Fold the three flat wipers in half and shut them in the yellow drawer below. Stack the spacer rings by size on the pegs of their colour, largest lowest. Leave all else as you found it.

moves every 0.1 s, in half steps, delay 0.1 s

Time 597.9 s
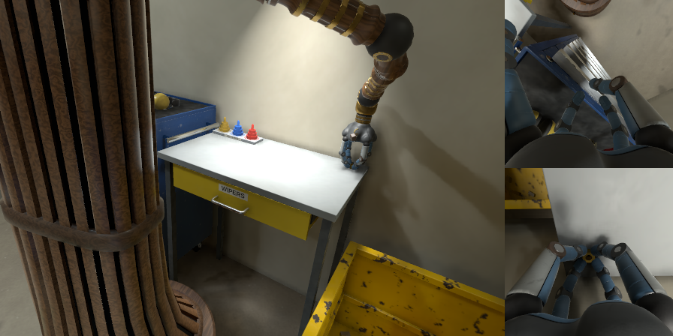C524 R615614539500600500478500598019t500482679i518501679m500520679r479500679e584494452 L362576563500600500457500410020t500514679i640500661m500474679r455500679e265490528

hold
hold
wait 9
R497494499
R497490499
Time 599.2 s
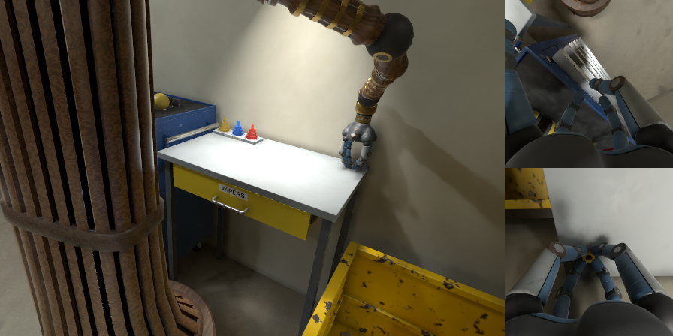C524 R615614539500600500478500598019t500482679i518501679m500520679r479500679e584494452 L362576563500600500457500410020t500514679i640500661m500474679r455500679e265490528

R499484498
R499478498i486498492m501486493r514501493
R499472498
R497466499
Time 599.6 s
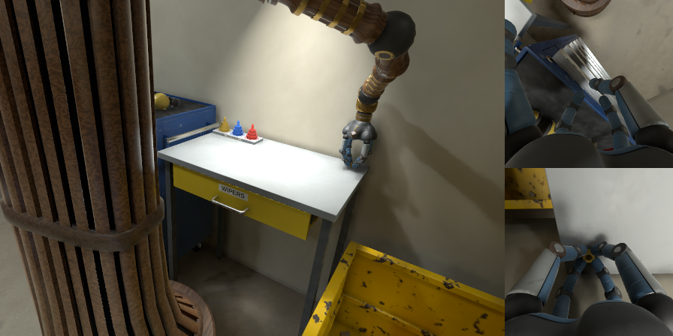C524 R615612539500600500478500598019t500482679i518501679m500520679r479500679e585493451 L363576563500600500457500410020t500514679i640500661m500474679r455500679e265490528

R496462500
R493460499e507474501
R481456504
R467454511
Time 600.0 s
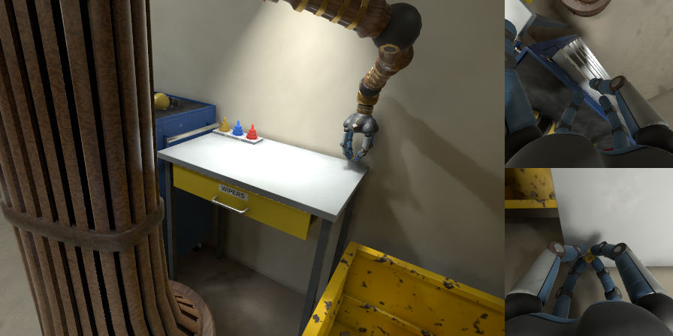C524 R614604539500600500478500598019t500482679i518500679m500520679r479500679e586488449 L362576563500600500457500410020t500514679i640500661m500474679r455500679e265490528

R451468523
R440480531e501490527
R431488536e500492532
R431490536e498498529
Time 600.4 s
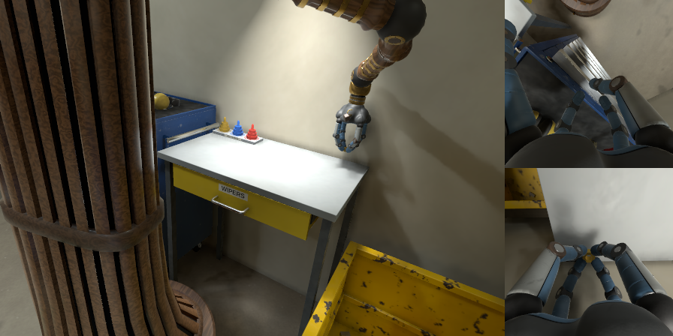C524 R605597544500600500478500598019t500482679i518500679m500520679r479500679e587484450 L362576563500600500457500410020t500514679i640500661m500474679r455500679e265491528

R430492535e497500531
R430490535e496500534
R431490536e494504535
R431490536e494504538
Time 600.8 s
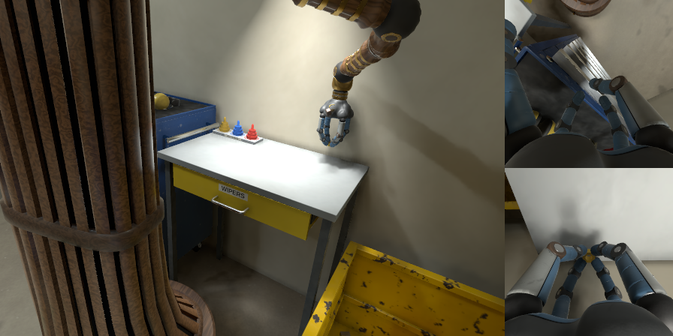C524 R592596551500600500478500598019t500482679i518500679m500520679r479500679e587483456 L362576563500600500457500410020t500514679i640500661m500474679r455500679e265491528

R431490536e493500545
R433490535e492500543
R431490536e490504544
R431492536e489506545
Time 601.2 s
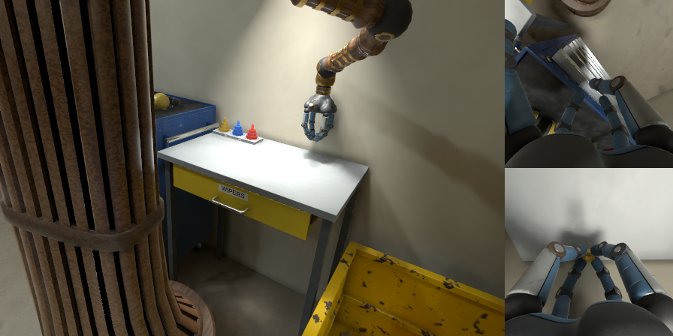C524 R575594560500600500478500598019t500482679i518500679m500520679r479500679e585483464 L362576563500600500457500410020t500514679i640500661m500474679r455500679e265490528

R430492535e487508546
R430490535e486504549
R433490535e484504550
R433490535e483506551
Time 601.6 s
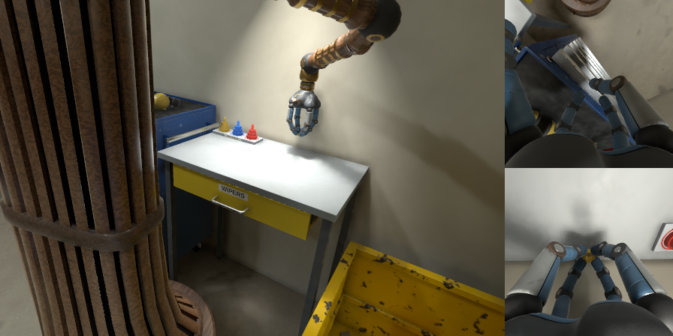C524 R560592569500600500478500598019t500482679i518500679m500520679r479500679e583483474 L362576563500600500457500410020t500514679i640500661m500474679r455500679e265490528

R431492536e481506552
R431492536e479504553
R433490535e476508552
R432490534e475506553
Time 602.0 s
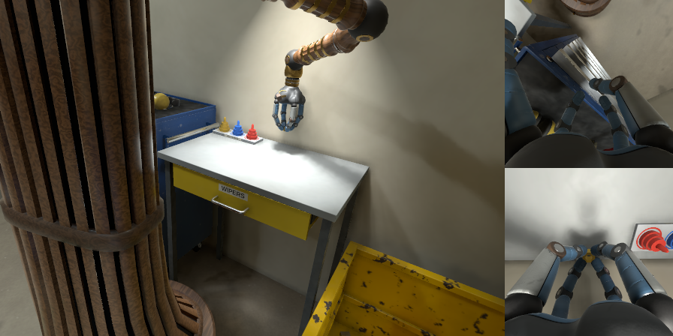C524 R545591577500600500478500598019t500482679i518500679m500520679r479500679e579484485 L362576563500600500457500410020t500514679i640500661m500474679r455500679e265491528

R432492534e473504554
R434490537502500499500r515500492e469508556
R434492537e468506554
R434494537e465506556
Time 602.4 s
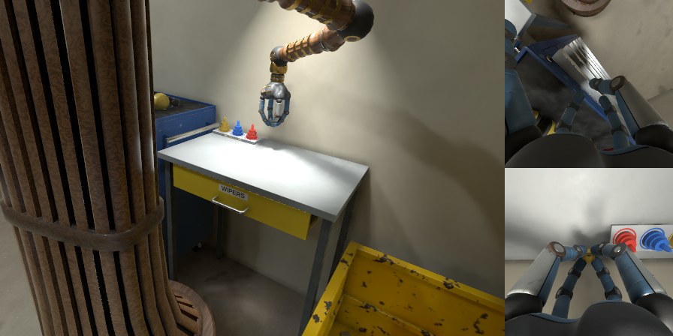C524 R530589585500600500478500598019t500482679i518500679m500520679r479500679e573485496 L362576563500600500457500410020t500514679i640500661m500474679r455500679e265490528

R435496539e462508555
R435498539e460510555
R435500539e457510554
R435498539e454510553
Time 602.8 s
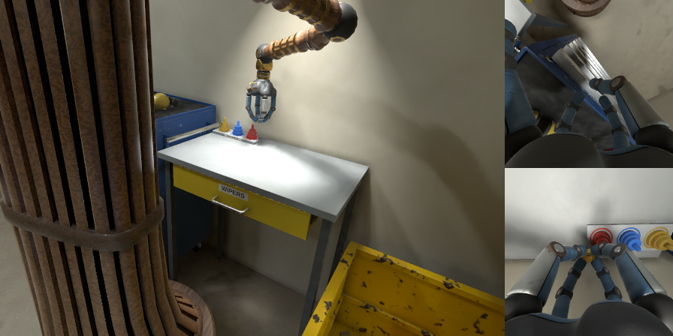C524 R515588594500600500478500598019t500482679i518500679m500520679r480500679e565486508 L362576563500600500457500410020t500514679i640500661m500474679r455500679e265491528

R435498539e451508555
R437498540e450508553
R437498540e448508550
R437498540e445508549
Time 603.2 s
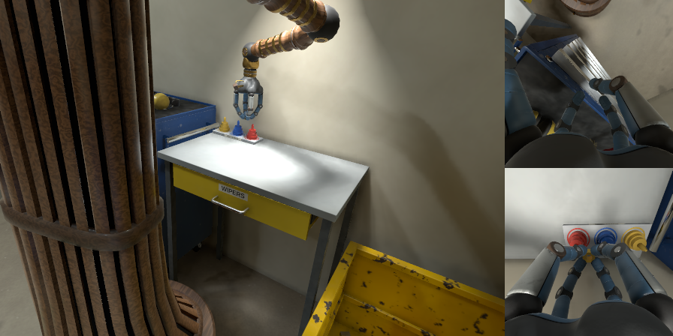C524 R501589604500600500478501598019t500482679i518500679m500520679r480500679e555488520 L362576563500600500457500410020t500514679i640500661m500474679r455500679e265491528

R436498538e442506548
R436500538e440508548
R436504538e438510544
R438508537e436512541
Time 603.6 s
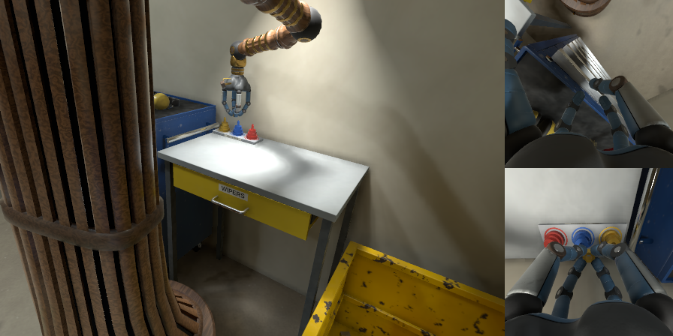C524 R486589613500600500478501598019t500482679i518500679m500520679r480500679e543489530 L362576563500600500457500410020t500514679i640500661m500474679r455500679e265490528

R449506528e445510533
R465504520e460508522
R484502509e478508510
Re492502502
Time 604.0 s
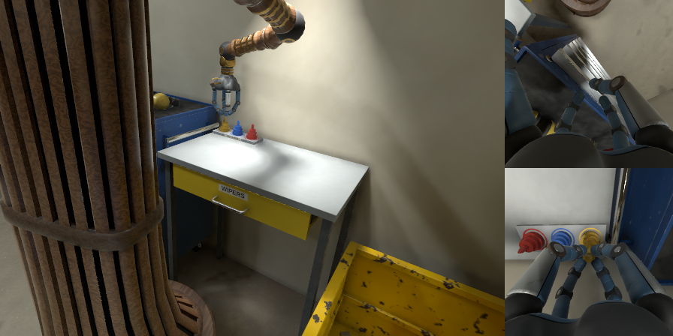C524 R475591620500600499478501598019t500482679i518500679m500520679r480500679e532491537 L362576563500600500457500410020t500514679i640500661m500474679r455500679e265491528

hold
hold
hold
hold
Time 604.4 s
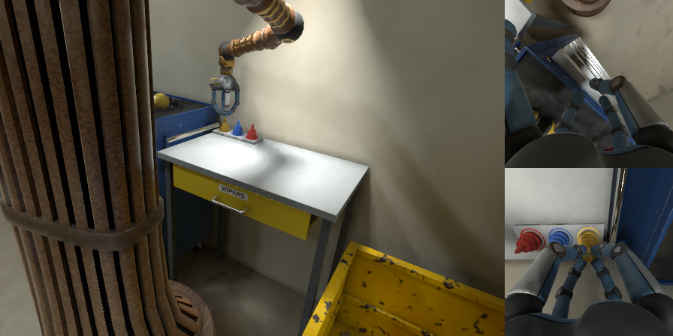C524 R475591620500600500478500598019t500482679i518500679m500520679r480500679e532491537 L362576563500600500457500410020t500514679i640500661m500474679r455500679e265490528

R501498497
hold
R503498496
hold
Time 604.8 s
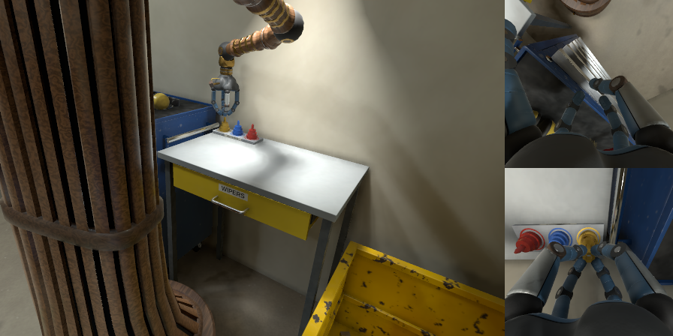C524 R474591621500600500478500598019t500482679i518500679m500520679r480500679e531491538 L362576563500600500457500410020t500514679i640500661m500474679r455500679e265490528

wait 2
R501500497
R503504498
R503508498
R503510496
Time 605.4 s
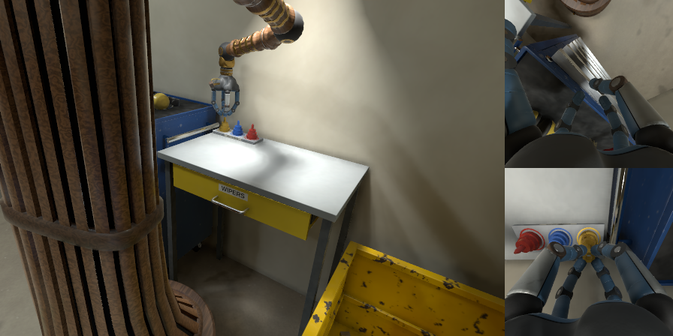C524 R475591621500600500478500598019t500482679i518500679m500520679r480500679e531491537 L362576563500600500457500410020t500514679i640500661m500474679r455500679e265490528

R503510496i486497493m501487494
R501510497
R501510497
R501508497
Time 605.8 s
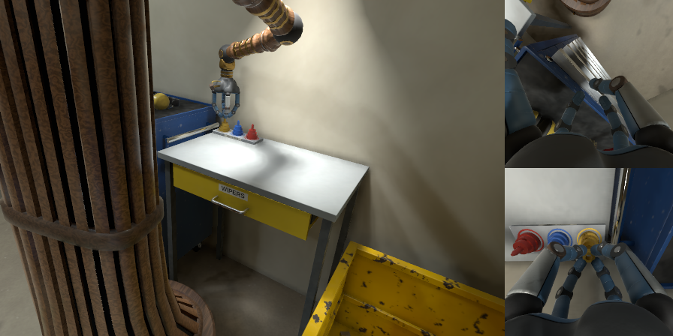C524 R475594621500600500478500598019t500482679i518500679m500520679r480500679e531492537 L362576563500600500457500410020t500514679i640500661m500474679r455500679e265490528

R501508497
R501508497
R503510496t499510495i485498492
R503510496
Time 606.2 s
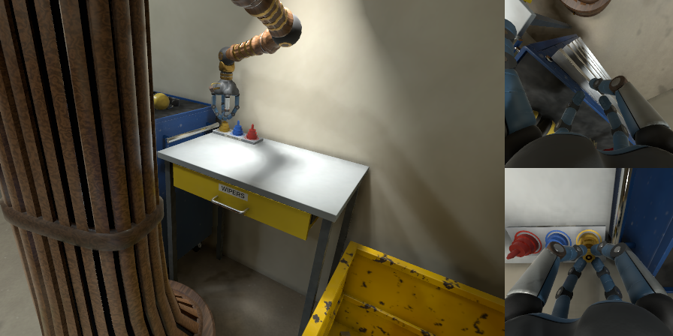C524 R475596621500600500478500598019t500482679i518500679m500520679r480500679e530494537 L362576563500600500457500410020t500514679i640500661m500474679r455500679e265490528

R503508496
R503508496
R501510497
R501506497
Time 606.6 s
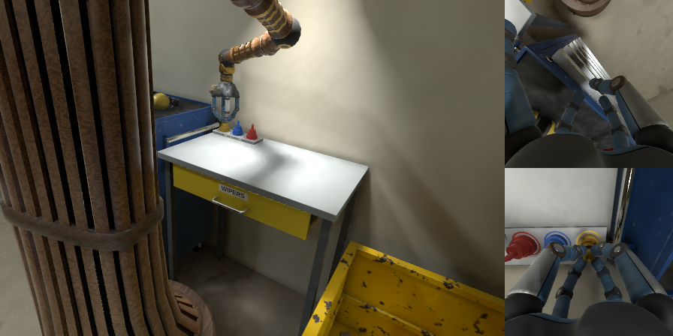C524 R475599621500600500478500598019t500482679i518500679m500520679r480500679e530495537 L362576563500600500457500410020t500514679i640500661m500474679r455500679e265490528

hold
hold
Rt500508496i487499493m500489495r512499494
Rt500503499i495500498m500495498r505500498
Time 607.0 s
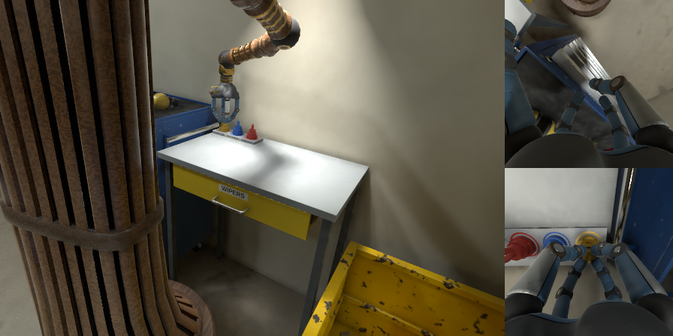C524 R475600621500600500478500598019t500482679i518500679m500520679r480500679e529496537 L362576563500600500457500410020t500514679i640500661m500474679r455500679e265490528

R501500497t500499500i501500500m500501500r499500500
hold
Rt500498500i502500500m500502500r499500500
Rt500498500i502500500m500502500r498500500
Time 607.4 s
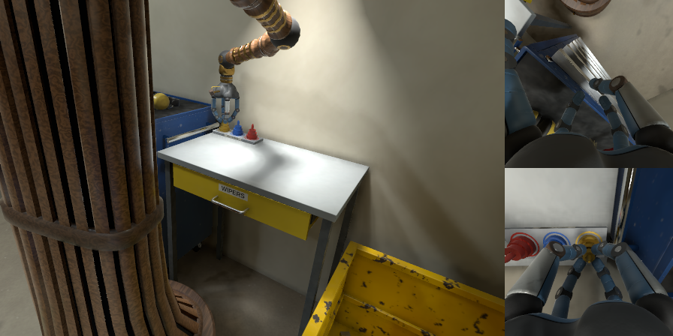C524 R475600621500600500478500598022t500480679i520500680m500522680r478500679e529496537 L362576563500600500457500410020t500514679i640500661m500474679r455500679e265490528

Rt500495499i505500499m500504499r496500499
Rt500491499i510500499m500509499r490500499
Rt500491500i510500500r491500500
Rr494500500
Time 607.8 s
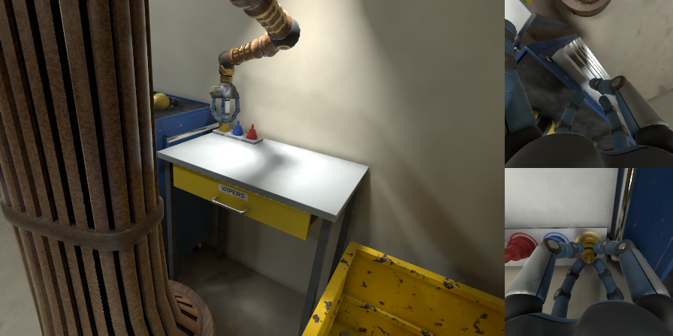C524 R475600621500600500478500598036t500472678i527500679m500528679r472500678e529496537 L362576563500600500457500410020t500514679i640500661m500474679r455500679e265490528

hold
Ri501500500
Rr500500501
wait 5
R501490497t500496500i504500500m500504500r496500500 Lt500510500i506500497m500501499r432500499
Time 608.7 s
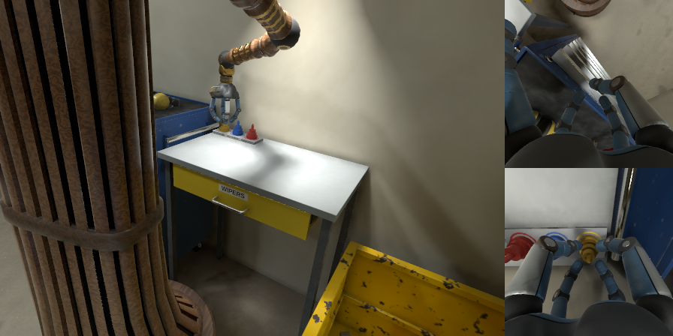C524 R475600621500600500478500598043t500469679i531500679m500532679r468500679e529496537 L362576563500600500457500410020t500514679i640500661m500474679r455500679e265490528

R503482496t500490500i510500500m500510500r491500500 Lt500515500m500496499r401500481
R503474496t500486500i515500500m500515500r486500500e501482506 Lt500519500m500490500
R501470497t500484500i517500500m500517500r483500500 Lt500518500m500485500
R501468497t500483500i518500500m500518500r482500500 Lt500518500m500482500r487500489
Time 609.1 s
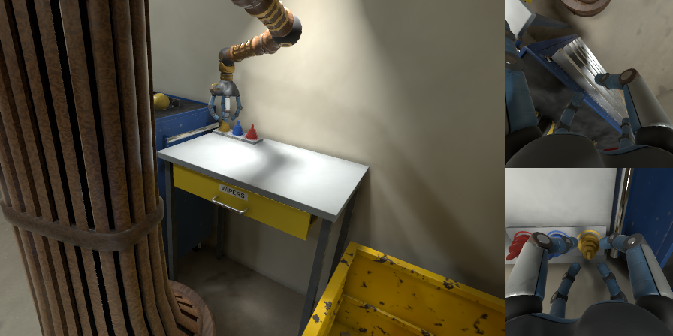C524 R475596620500600500478500598067t500456679i543500679m500543679r458500679e530494537 L362576563500600500457500410043t500532679i646500658m500469679r362500665e265491528

R501470493t500483500i518500500m500518500r482500500 Lt500517500m500481500
R500466488t500483500i518500500m500518500r482500500 Lt500517500m500481500r496500496
R499460482t500483500i518500500m500518500r482500500 Lt500517500m500482500r497500497
R499464469t500483500i519500500m500518500r481500500 Lt500517500m500482500r497500497
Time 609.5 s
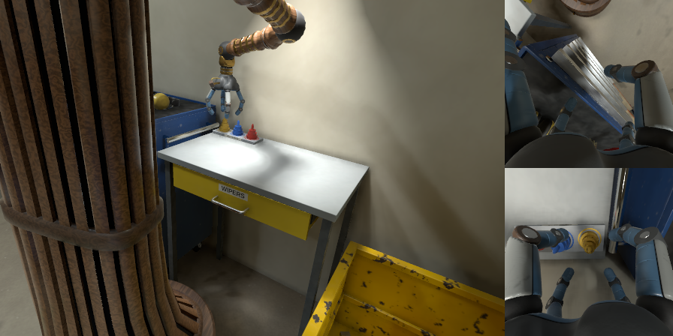C524 R475589619500600500478500598111t500434679i565500679m500565679r436500679e533490537 L362576563500600500457500410088t500554679i646500658m500446679r358500661e265491528

R499474457499500503500t500482500i519500500m500519500r481500500e525488488 Lt500517500m500482500
R498484451t500482499i518500499m500518499r482500499e526490485 Lt500517500m500481500r497500497
R499486450t500483499i518500499m500518499r482500499 Lt500517500m500481500r494500495
R499486448t500485500i518500500m500518500r482500500 Lt500517500m500482500
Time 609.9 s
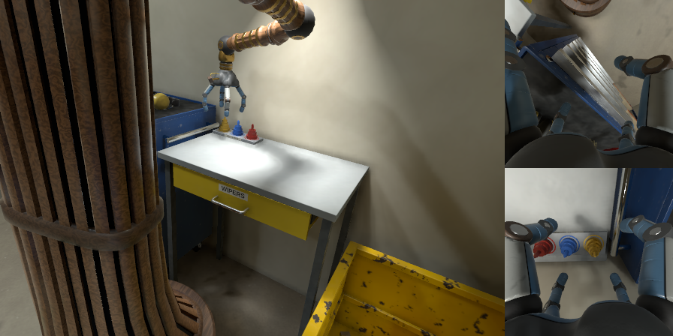C524 R474584610499600501478499598157t500411679i588500679m500587679r413500679e540487533 L362576563500600500457500410133t500577679i646500658m500424679r361500663e265490528

R499486448t500483500i518500500m500518500r482500500 Lt500516500m500482500r495500496
R500486447t500487500i513500500m500513500r487500500 Lt500517500m500482500r497500497
R499486445m500507500e522490486 Lt500517500m500482500
R498488446 Lt500513500m500487500
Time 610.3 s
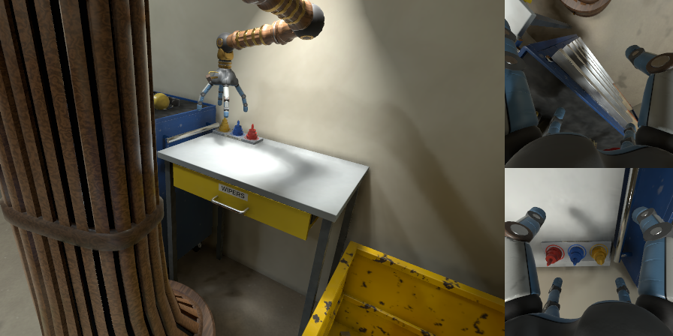C524 R474581599499600501478499598196t500391679i609500679m500609679r391500679e546486528 L362576563500600500457500410179t500599679i646500658m500400679r355500658e265490528

R498492446t500499500
R498496446 Lt500504500m500498500
R498498446 Lt500502500
R497498445t500501500e514496488 Lt500500499
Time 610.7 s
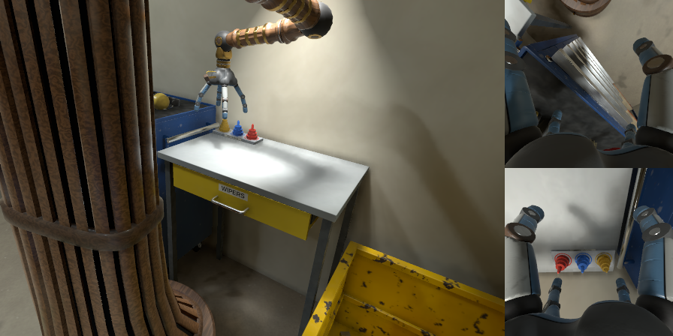C524 R473580588499600501478499598196t500390679i610500679m500610679r390500679e552485524 L362576563500600500457500410195t500610679i646500658m500390679r354500657e265491528

R497498445 Lt500499500
R496498447
R498498446
R498498446
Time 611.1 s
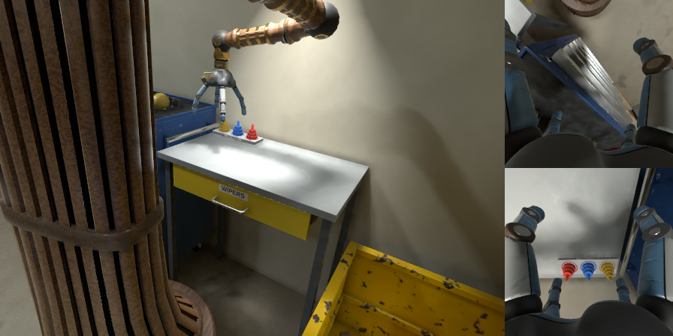C524 R472579576499600501478499598196t500391679i610500679m500610679r390500679e556485520 L362576563500600500457500410195t500610679i646500658m500390679r354500657e265491528

R498498446
R499498457e509498491
R499498469
R500498484
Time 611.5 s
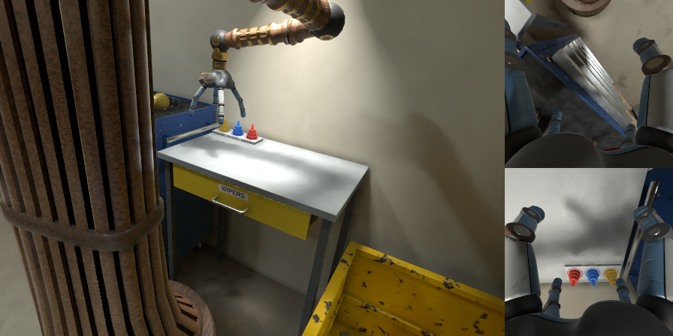C524 R471579567499600501478499598196t500391679i610500679m500610679r390500679e560486516 L362576563500600500457500410195t500610679i646500658m500390679r354500657e265491528

R501500493
hold
hold
hold
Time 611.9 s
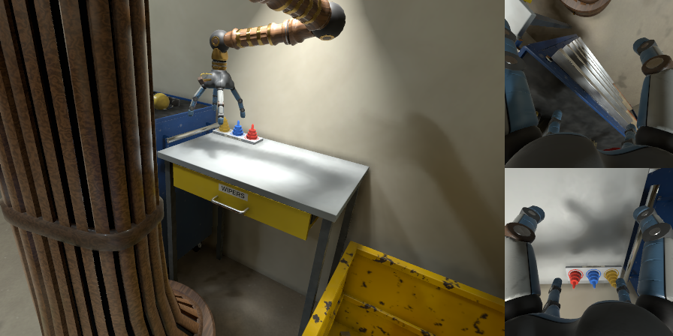C524 R471579565499600500478500598196t500391679i610500679m500610679r390500679e560486515 L362576563500600500457500410195t500610679i646500658m500390679r354500657e265491528

hold
R503498496
L503498496
R503500496
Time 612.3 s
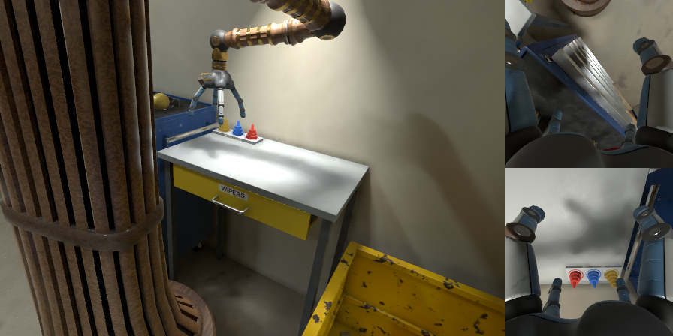C524 R471579565499600500478500598196t500391679i610500679m500610679r390500679e560485515 L362576563500600500457500410195t500610679i646500658m500390679r354500657e265491528

hold
L501498497
hold
hold
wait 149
done
